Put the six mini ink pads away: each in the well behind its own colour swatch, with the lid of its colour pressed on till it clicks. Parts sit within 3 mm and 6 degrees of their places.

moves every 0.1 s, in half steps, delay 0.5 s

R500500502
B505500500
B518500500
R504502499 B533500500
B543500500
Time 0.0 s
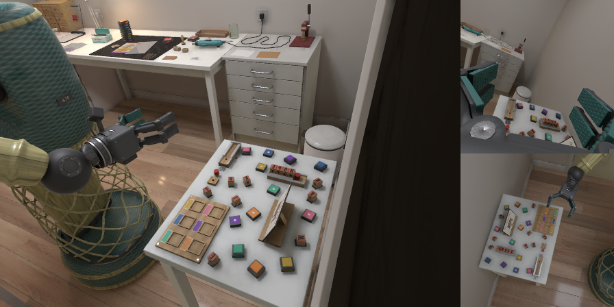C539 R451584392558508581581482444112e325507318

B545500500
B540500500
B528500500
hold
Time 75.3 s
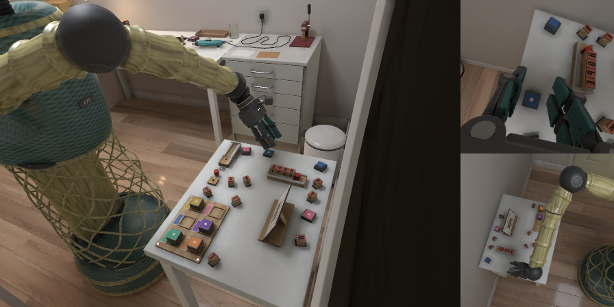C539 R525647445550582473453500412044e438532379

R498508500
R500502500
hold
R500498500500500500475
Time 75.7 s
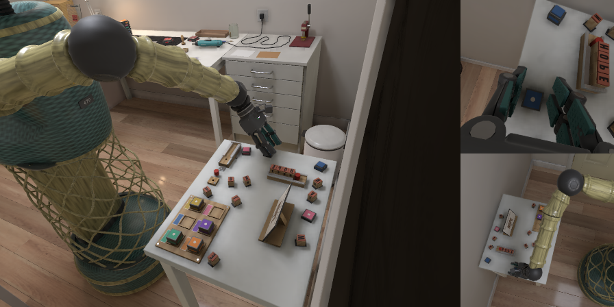C539 R525655445550582473453500412044e440537380

hold
hold
R500500500
hold
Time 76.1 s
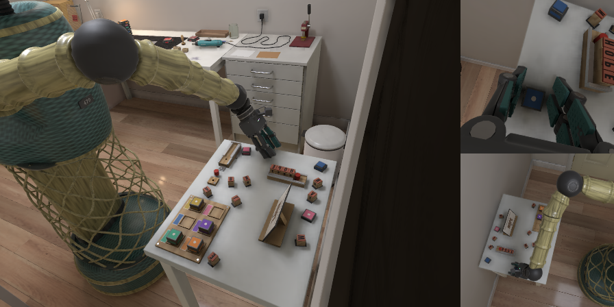C539 R525657445550582473453500412044e440539380

hold
R500486500
R502470500
R517448493500502500500
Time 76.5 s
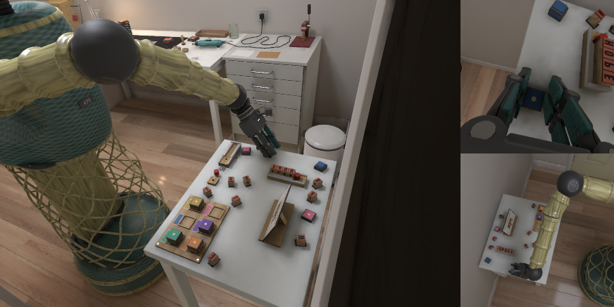C539 R525657445550582473453500412031e440539380

R537436483500506500500
R566448471500512500500
R588470461500518500500
R598492457500520500500
R596504457500520498500
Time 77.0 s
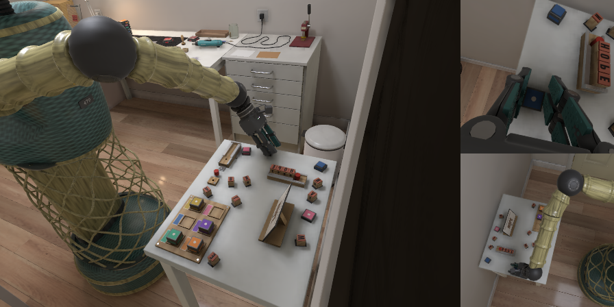C539 R526654445550582473453500412031e440537380

R582514462500520498500
R569520468498520498500
R549520478498516498500
R526514489500510498500
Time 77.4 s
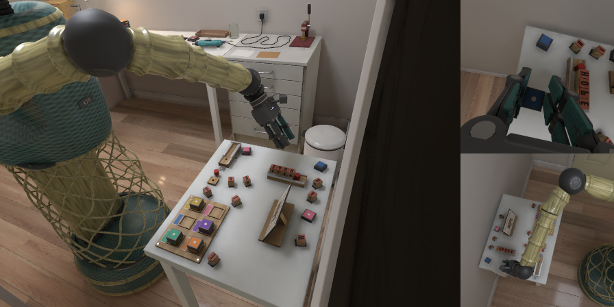C539 R539643439547583469445500416031e440536381

R509506494500506498500
hold
hold
R507500495
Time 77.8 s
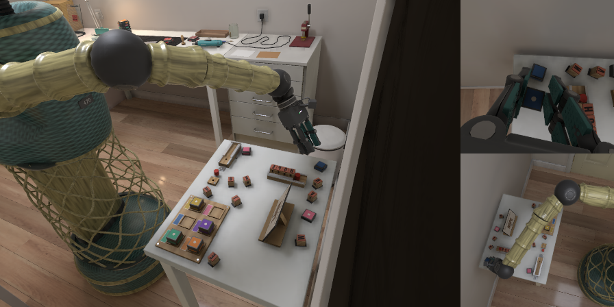C539 R557645430541583462433500426031e445547388

R513502485
R519504474
R523506469
R519510474500498498500
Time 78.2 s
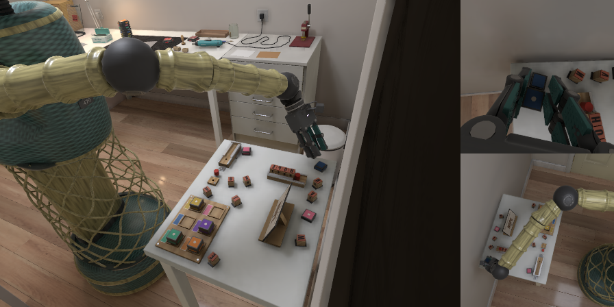C539 R561647429540582460429500429031e446551391

R513516483
R506518491
R502520498
R498516502
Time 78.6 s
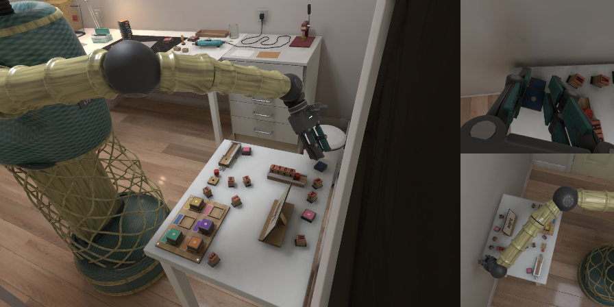C539 R563648425540582460429500429031e446553391

R498510502
R500506500
R500508500
hold
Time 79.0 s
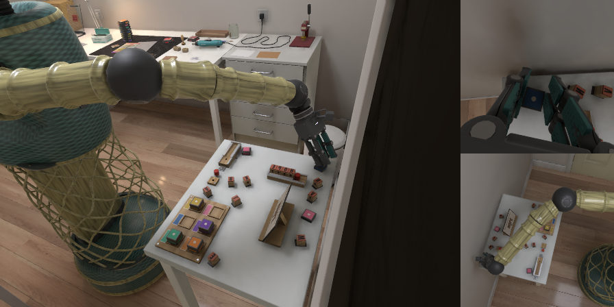C539 R567651421541582460430500429031e447556390

hold
R500504500
R500502500500500502510
R500500500500500502508
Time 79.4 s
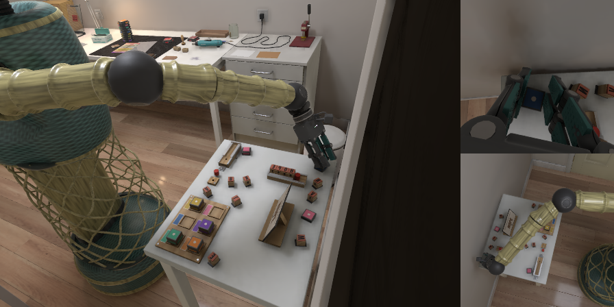C539 R566653421541582460430500429031e447557391

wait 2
R500496500
R500488500
R500480500500500500474
R500484500
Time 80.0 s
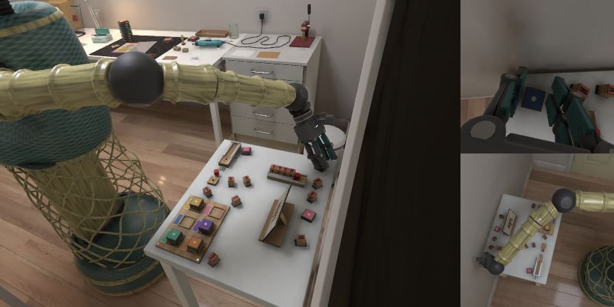C539 R567653421540583460430500429040e447558391

hold
hold
hold
R498504500
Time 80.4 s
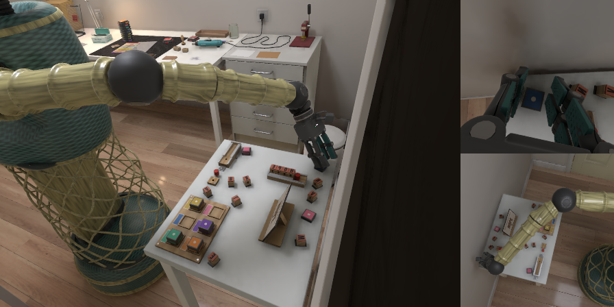C539 R567651421540582460430500429036e447557390

R498510500
R500516500
R502520500
R502528500
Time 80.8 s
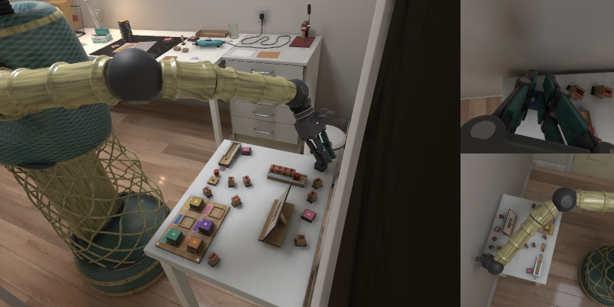C539 R567650421540582460430500429013e446556390

R502538500500500500500
R502546498
R504554497
hold
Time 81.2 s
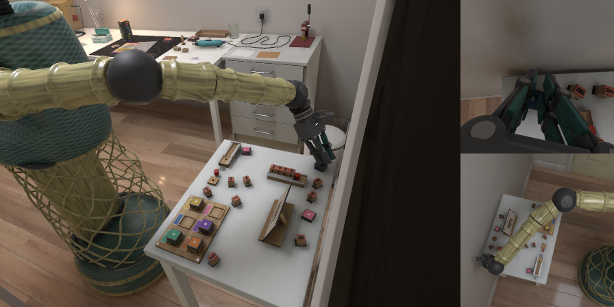C539 R566651421540582460430500429013e447557390

hold
R502532500
R500514502
R500502502
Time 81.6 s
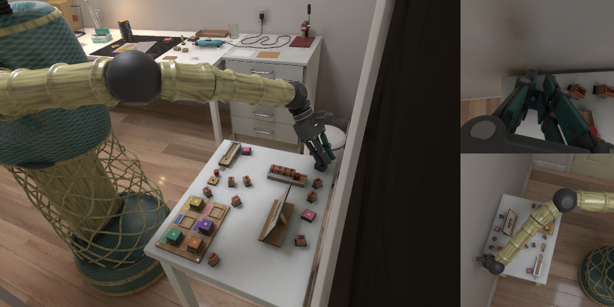C539 R566652421541582460429501429013e447557391

R500492502500500500527
hold
R500494500
hold
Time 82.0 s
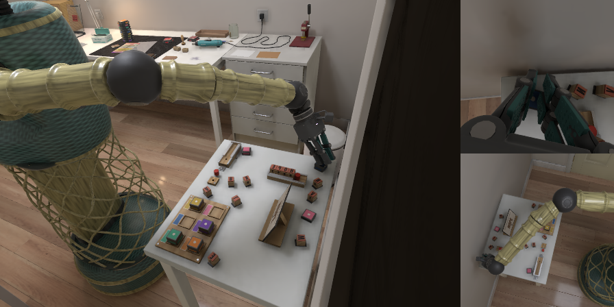C539 R566651421541582460430500429013e447557390

R500500500
R500512500
R500520500
R500516500
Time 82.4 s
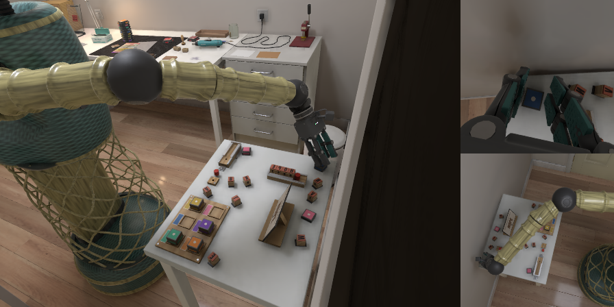C539 R567650421540582460430500429041e447556390

R500506500
hold
R498500500500500500479
R500500500
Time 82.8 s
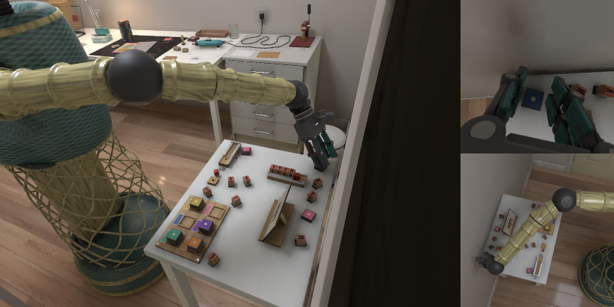C539 R567652421540582460430500429040e447557390

hold
hold
hold
hold
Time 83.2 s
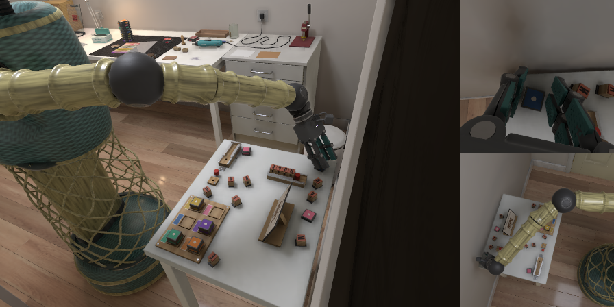C539 R567653421540582460430500429040e447558391

R500486500
R496470499
R482448493
R464438484500498500500
R439446471500496500500
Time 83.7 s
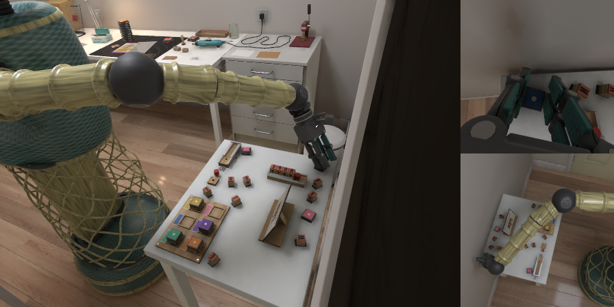C539 R567653421540582460430500429031e447558391

R416468463500494502500
R406486457500492502500
R404496455500492502500e453442426
R402500456500492502500e449448426
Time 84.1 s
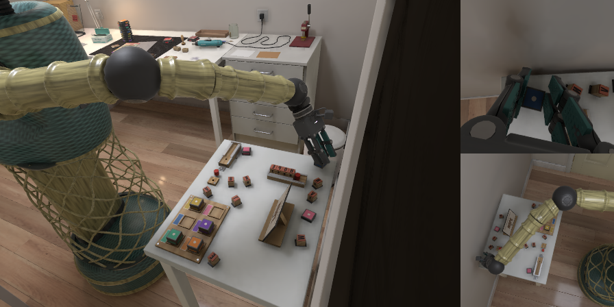C539 R565647421541582460430500429031e446553388

R402500458500492502500
R400502458500492502500
R400502458500492502500
R402500456500492502500
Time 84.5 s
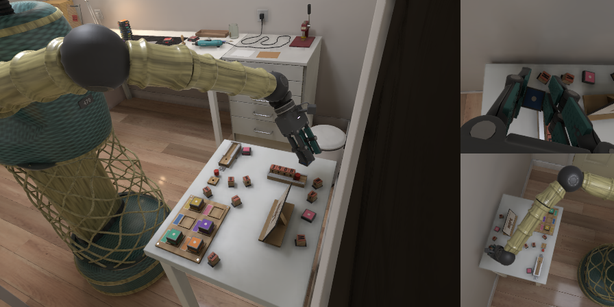C539 R549639413543582462433500426031e437538372

R402500456500492502500
R402502456500492502500
R402502458500492502500
R402500458500492502500
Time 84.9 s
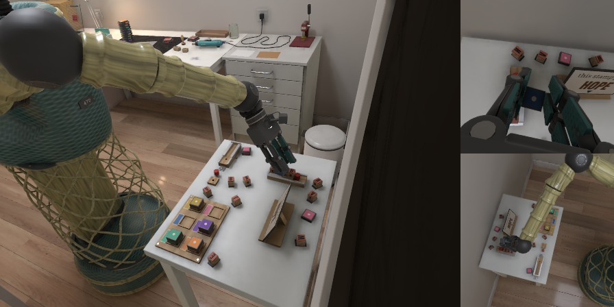C539 R530639405545582464438501422031e426527356

R402502458500492502500
R402502458500492502500
R402502456500492502500
R402502458500492502500
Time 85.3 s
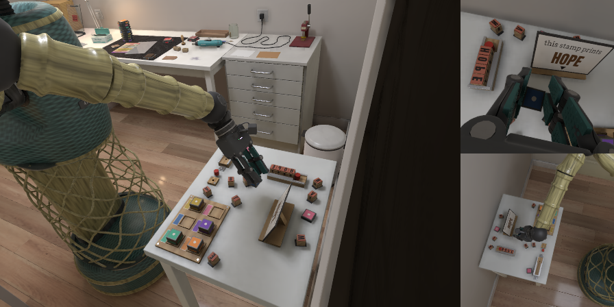C539 R506639395548582468444500417031e412521341

R405504459500492500500
R418510465498492500500
R431514470498492502500
R453514480
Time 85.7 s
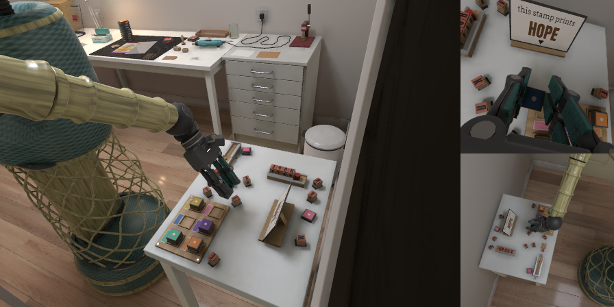C539 R485639385549582471449500414031e396518327

R471510489500498500500
R489504496500498500500
R498502498
R500500500
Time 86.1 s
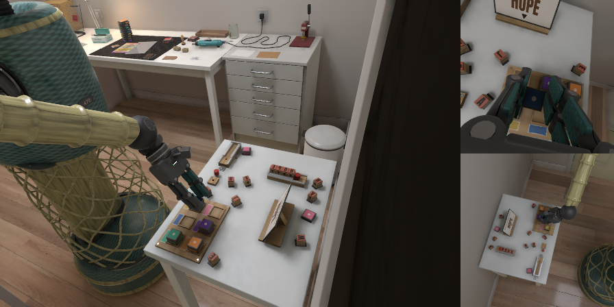C539 R464640376551582475455501411031e378519315

hold
R500502500
R500510500
R500520500
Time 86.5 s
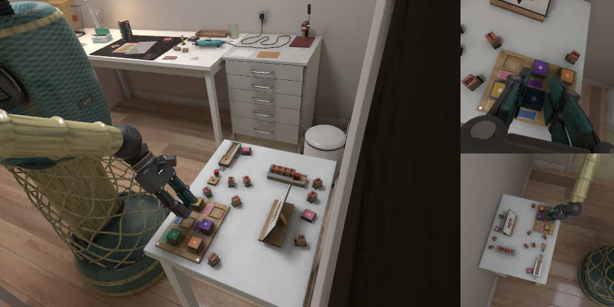C539 R457642373552582476458500409031e372521310

R500528500
R500532500
R500528500
R500520500
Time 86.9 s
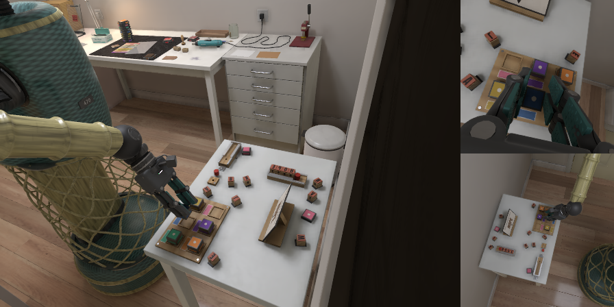C539 R457642373552582476458500409031e372521310

R498510502
R498506502500500500513
hold
hold
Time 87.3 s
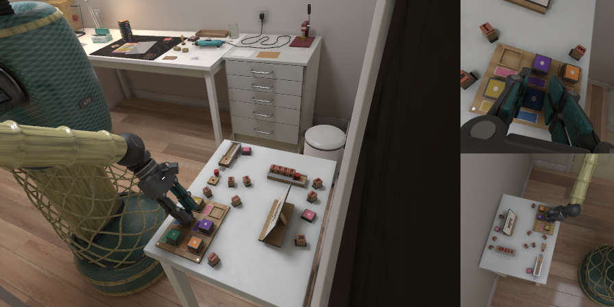C539 R457649373552582476458500409031e374525310

hold
hold
hold
R500486500500500500497
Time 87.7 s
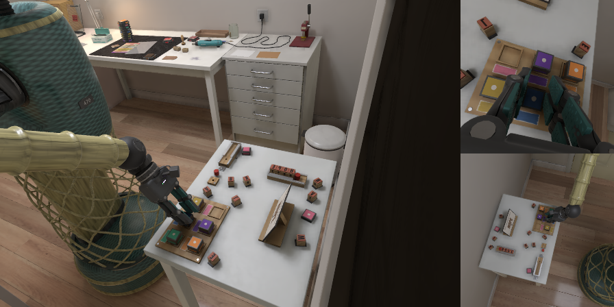C539 R457652373552582476458500409034e376528309

R502472500
R509454502500496500500
R521442502498490502500
R539446503499480504500
R556462504499472506500
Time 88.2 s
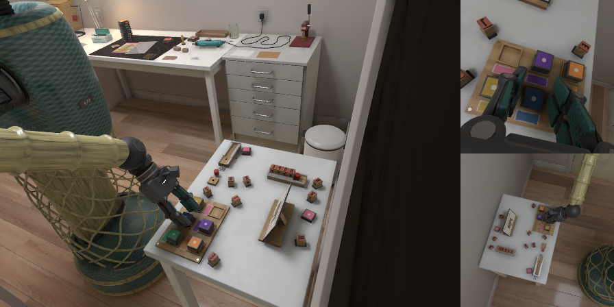C539 R457651373551582476458500409044e376528309

R568474503498466509500
R570480503498464509500
R570482505498464509500
R570484503498464509500
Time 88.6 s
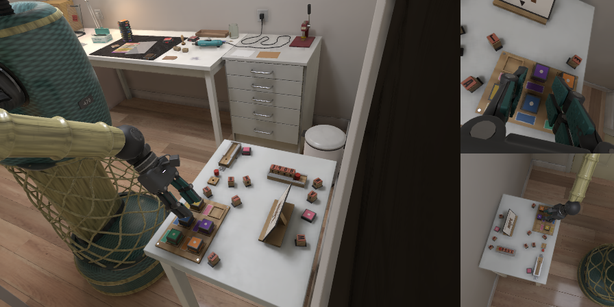C539 R460641373552583479463499407041e372521311

R570484503497464507500
R570484503499464506500
R568484503499464506500
R566486504497464507500e523534492
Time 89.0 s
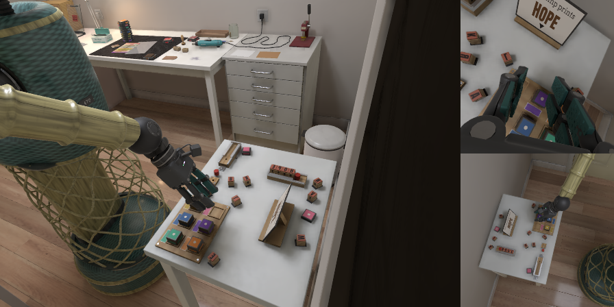C539 R475635374551586491488496401041e375511317

R568488503497464507500e517568462
R569492499500464508500e521578463
R570492503499464506500e530576476
R571492507497464507500
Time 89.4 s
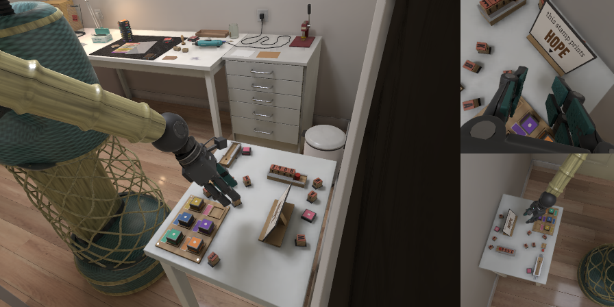C539 R488632374547588501512495401041e383502328

R570494505497464507500
R570498503497464507500
R572498503497462507500
R572498504497464507500
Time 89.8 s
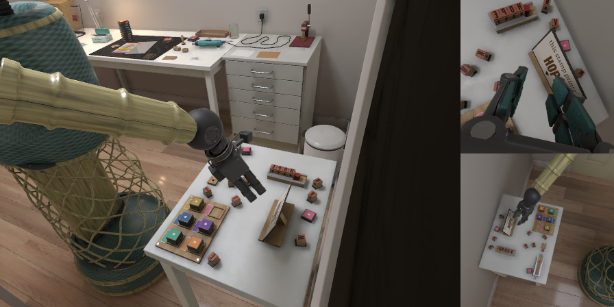C539 R506629375539591513542496409041e388514324

R572500504497466505500
R572502503499470504500
R565514502498482502500
R558528503498492500500
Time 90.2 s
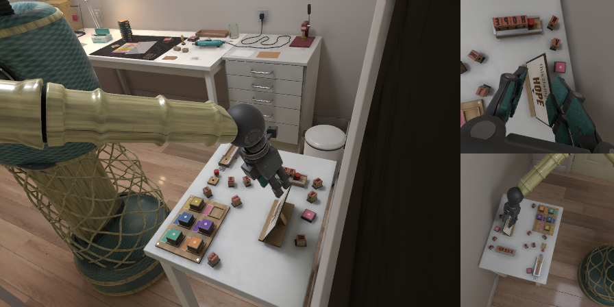C539 R521628376528594521565497424041e398529324

R537540503
R516544501
R504536499
R500522500
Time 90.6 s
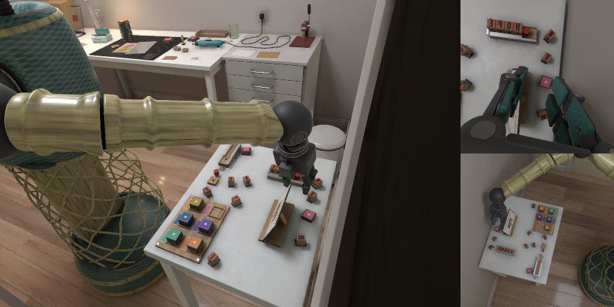C539 R535628376519595526581500441041e412542331

R500510500
hold
hold
R500508500
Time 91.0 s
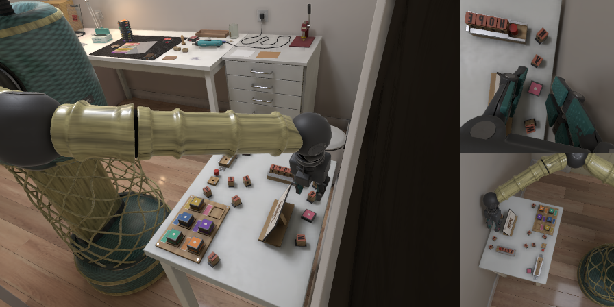C539 R544636376517595526583501444041e420550338

R504518499
R506532497
R507544497
R504550497
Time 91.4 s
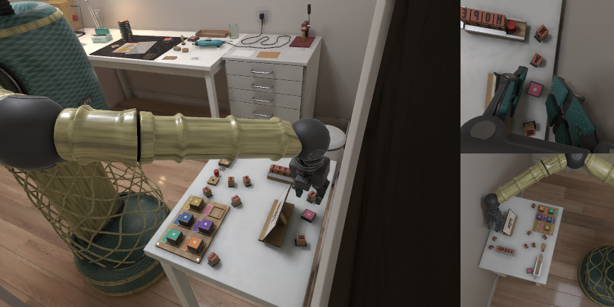C539 R544639376518595526583500444041e421552338

R502550500e512524508
R500544502
R500536502
R498524500
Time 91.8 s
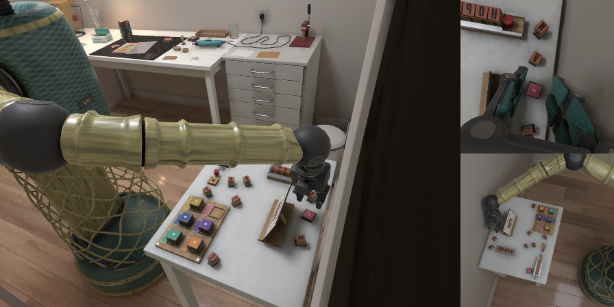C539 R545645376517595525583500444041e421555338

R500512500
R500502500
hold
R500500500500500500478
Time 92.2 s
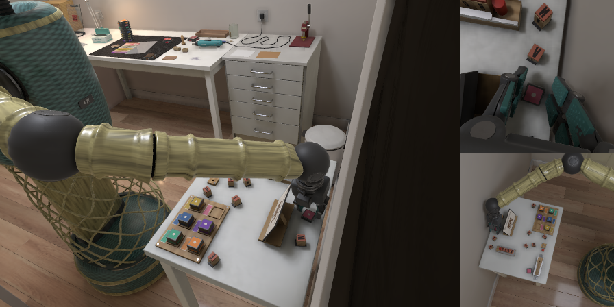C539 R546655376517595526583500444041e423560340

R500500500
hold
hold
hold
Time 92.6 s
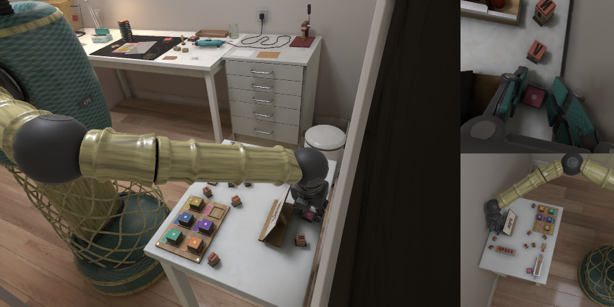C539 R545658375518595526583500444041e424563340

hold
R500488502
R501472506
R502448512
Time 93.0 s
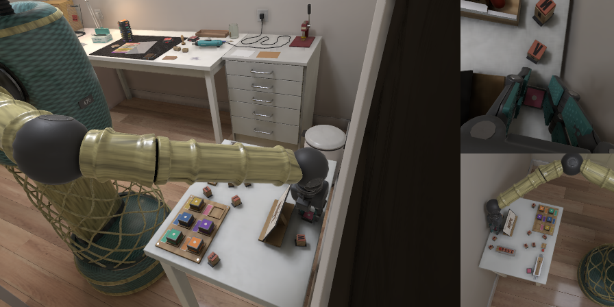C539 R545658375518595526583500444031e424563340

R504432522
R509432547
R514444571
R511468579
R505488577e519480533
R494500573500506500500
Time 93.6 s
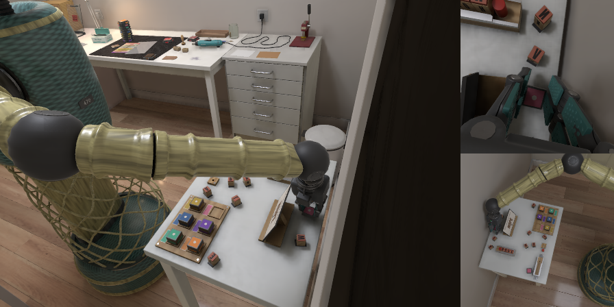C539 R546654376518595526583500443031e423559340

R487500570500514500500
R478498567500524500500
R472500564502532500500
R467500563500536500500
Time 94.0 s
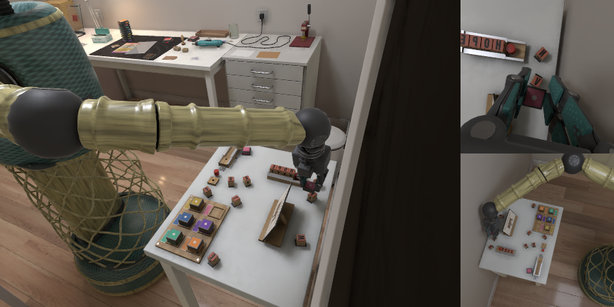C539 R548640390517595525583500444031e426552345

R465502562500538500500
R463502562500538500500e503428548
R463502562500538500500
R463500560500538500500
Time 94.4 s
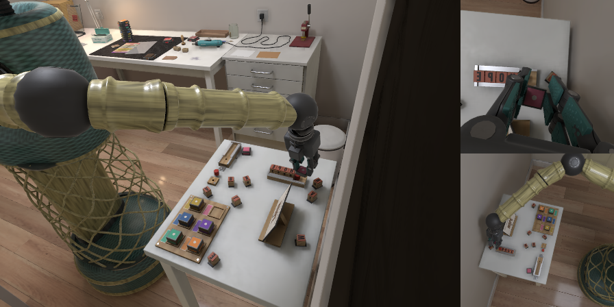C539 R545640405520595523576500435031e428546350

R463502560500538500500
R463504560500538502500
R463508560500538502500
R462512558500538500500
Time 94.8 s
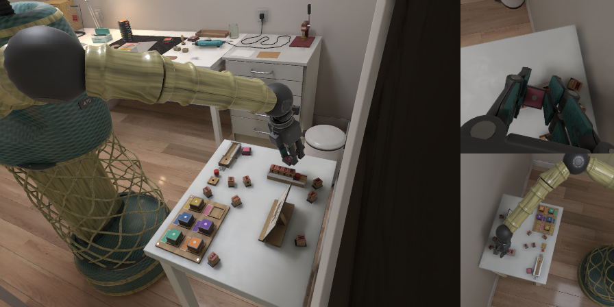C539 R538641419526595517555500416031e428532358

R462516556498538500500e504448615
R460520555498538500500e503456620
R462522548500536500500e501468612
R472520534500528500500
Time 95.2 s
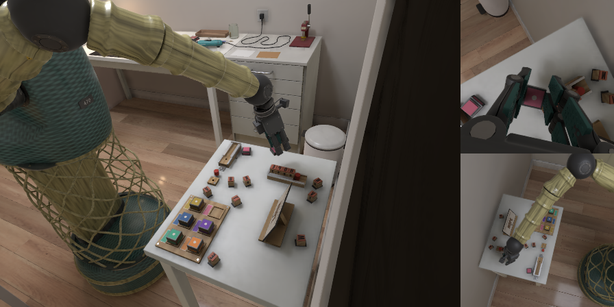C539 R531641431530595510532500405031e430517374

R482512522500518502500
R490506512500510502500
hold
hold
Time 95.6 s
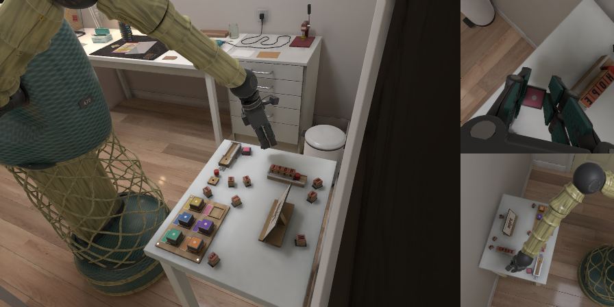C539 R521645445531595500500500400031e431506398

hold
R490500502
R478500502
R464502501e489482506
